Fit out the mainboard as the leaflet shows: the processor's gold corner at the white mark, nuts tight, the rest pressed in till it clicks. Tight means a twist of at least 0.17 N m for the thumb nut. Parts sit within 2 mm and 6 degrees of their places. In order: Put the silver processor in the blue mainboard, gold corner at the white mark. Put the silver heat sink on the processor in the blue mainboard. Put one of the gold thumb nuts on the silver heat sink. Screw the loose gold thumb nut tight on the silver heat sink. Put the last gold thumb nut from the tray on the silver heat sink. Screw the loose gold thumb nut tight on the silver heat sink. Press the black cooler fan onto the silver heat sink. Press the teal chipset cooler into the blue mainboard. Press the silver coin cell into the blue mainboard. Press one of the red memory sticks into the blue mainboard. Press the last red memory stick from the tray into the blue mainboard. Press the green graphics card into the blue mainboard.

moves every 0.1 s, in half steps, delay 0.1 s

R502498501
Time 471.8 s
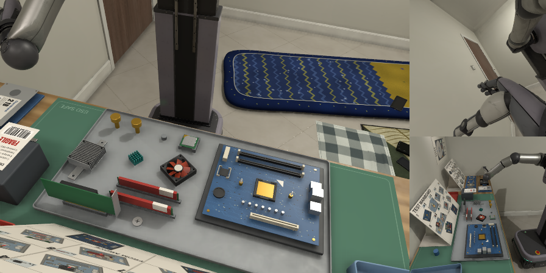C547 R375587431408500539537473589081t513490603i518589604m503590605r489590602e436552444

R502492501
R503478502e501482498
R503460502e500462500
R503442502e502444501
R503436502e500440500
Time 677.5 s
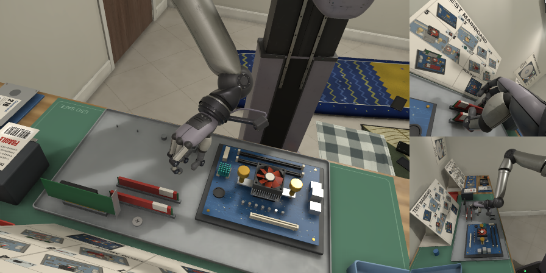C547 R497620335479588458432456441015t514519590i514558592m505537562r492534555e487537405

R449496465518540484500t500501500i500502500
R456496465526536483500
R461496469531532484500
R465498470535530485500
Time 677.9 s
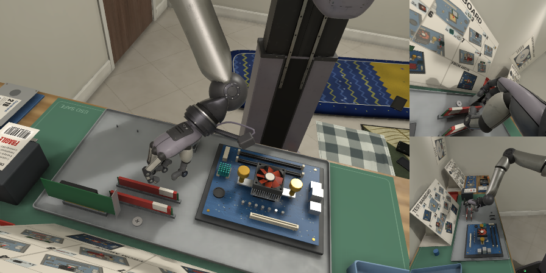C547 R488620330480594472416469455015t514521590i514559591m505537562r492534555e489535402

R468498472538528487500
R470500474540528488500
R473500476541526489500
R475512477541524489500
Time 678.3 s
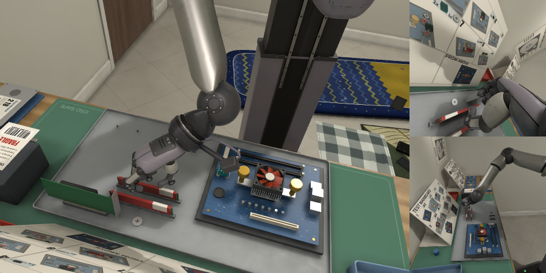C547 R482620326485599496408484464015t514521590i514559591m505537562r492534555e495533395

R476534479540522491500
R479556481537520491500
R482568484532516495500
R489566488525512497500
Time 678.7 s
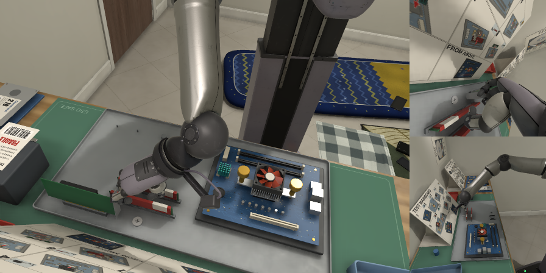C547 R478626323491598520403496474015t514521590i514559591m505537562r492534555e503540385

R494554495517508498500
R498538499
R500518500503502500500
hold
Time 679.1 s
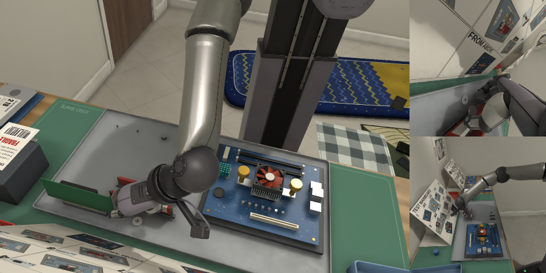C547 R477635322494595530402500479015t514521590i514559591m505537562r492534555e512553380

hold
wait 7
R499496502
hold
hold
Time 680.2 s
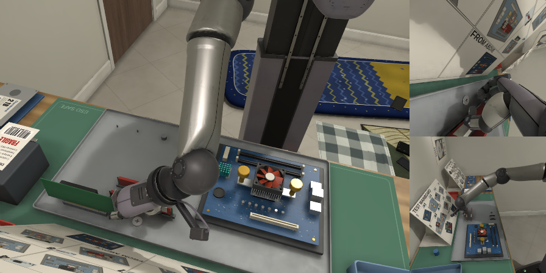C547 R477636322494595530402500479015t514521590i514559591m505537562r492534555e513555379

hold
R500508503
R498518503
R496526505
R495526506
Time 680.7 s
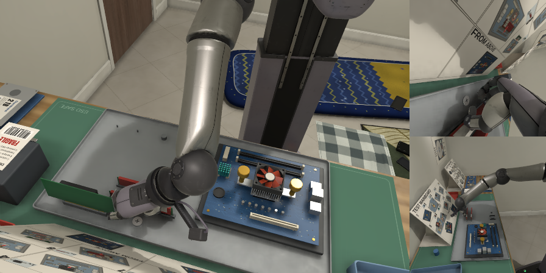C547 R476637322494595530402500479015t514521590i514559591m505537562r492534555e513556379

R496524505
R498518503
R499512502
hold
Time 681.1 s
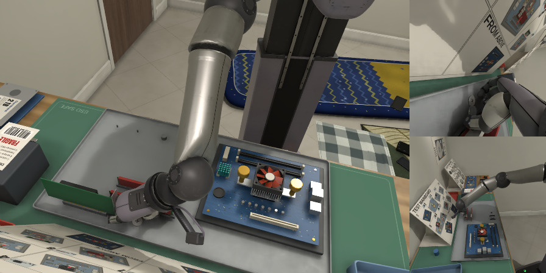C547 R475641323494595530402500479015t514521590i514559591m505537562r492534555e515561379

R502502501
hold
hold
Rt500504500i500496501
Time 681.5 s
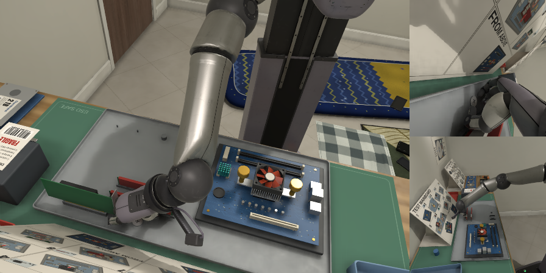C547 R475642323494595530402500479015t514521590i514559591m505537562r492534555e516562379

Rt500505500
Ri500495500
Ri501495500
Ri501495500
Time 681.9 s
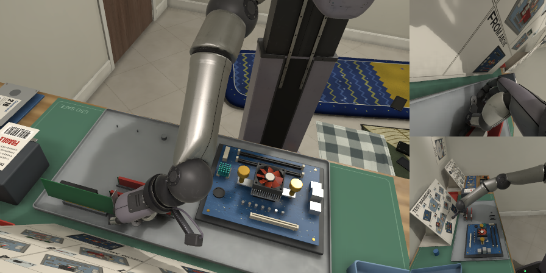C547 R475642323493595530402500479009t514525590i514556592m505537562r492534555e516562379

Ri501495500
Rt500502500i500495500
Ri500495500
Rt500499500i500499500
Rt501501498i501497498m500500499r500500499
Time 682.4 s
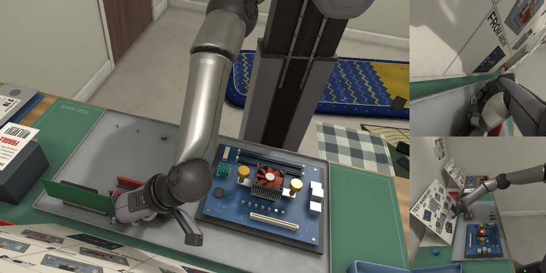C547 R475642322493595530402500479006t514526591i515553592m505536562r492534555e516562379

Rt501502498i501496497m500500497r500500497
R503500502t501504498i501495498
Rm501500497
Rm501500497r500500498
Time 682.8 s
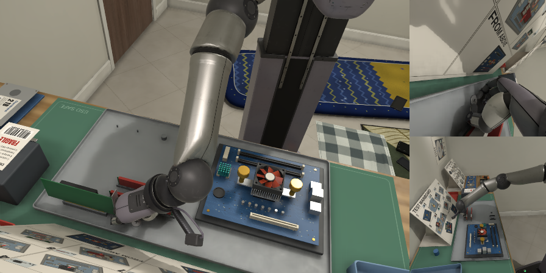C547 R475642323494595530402500479007t514525590i515552591m505536559r492534553e516562379

Rr500500498
Rm500500497r500500498
R503498502
Rm500500498r500501498
R502496501
R502494501
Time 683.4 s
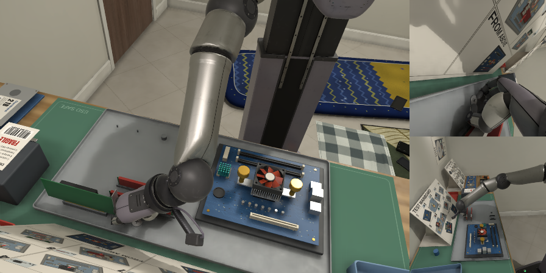C547 R475642323494595530402500479007t515525590i515552591m506537555r492534550e516562379

Rt500503499i500497499m500501499r500501499
R502492501t500502499m500501500
R502490501m500500501r500500501
R502486501m500500502
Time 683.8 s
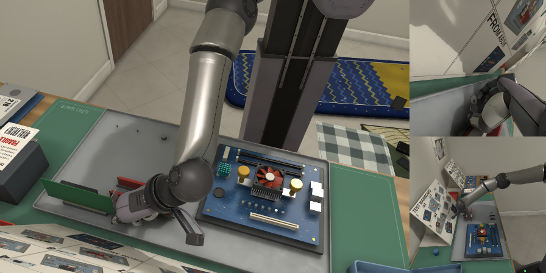C547 R475642323494595530402500479007t515525590i515552592m506537554r492536549e515561379

R503484502r500499502
R503484502
R503484502
R503488502
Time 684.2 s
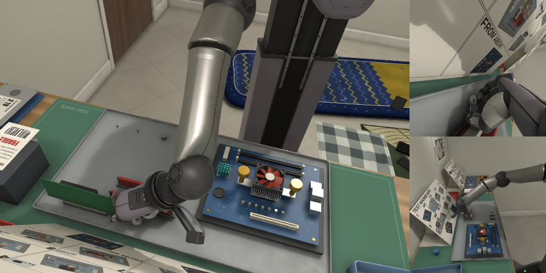C547 R475640323494595530402500479007t515525590i515552592m506537556r492535550e514559379

hold
R503494500
hold
hold
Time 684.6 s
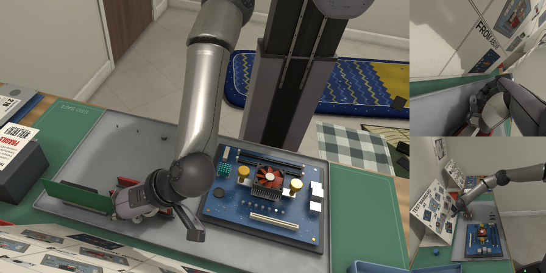C547 R475639323494595530402500479007t515525590i515552592m506537556r492535551e514557379

hold
R505488504
R506478505500502500500
R511464506499504502500
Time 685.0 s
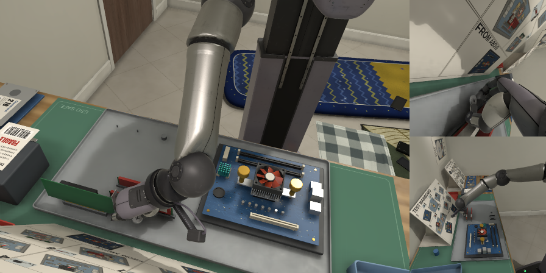C547 R476638322494595530402500479007t515525590i515552592m506537556r492535551e514557379

R514458508499506502500
R524452511499510502500
R536450516499514502500
R552458521499520502500
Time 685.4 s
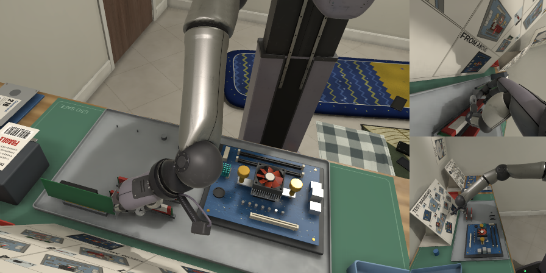C547 R478631324494595530402499483007t515525590i515552592m506537556r492535551e511551380

R567468528499526502500
R579480532499530502500
R587488536499532502500
R587494536499534502500t499502499m500500501
